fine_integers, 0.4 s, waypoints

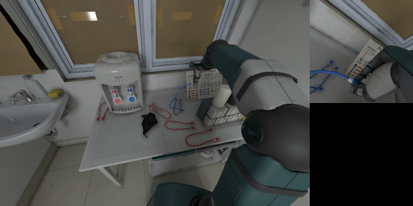R 617 63 1075, 0 0 -100, 100 9 0, 2, tips 15 35 124, 16 58 126, 6 45 62. Base. Camera 22 190 1397, 73 15 -66, 20 -98 0
61742,6285,107522,21219,23125,34,153,1507,3522,12380,1573,5820,12562,646,4530,6231,0,0,0

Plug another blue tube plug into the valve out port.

61540,7265,117522,21692,22617,-38,0,1911,6402,11027,2197,2852,11082,643,4528,6216,-2,0,1
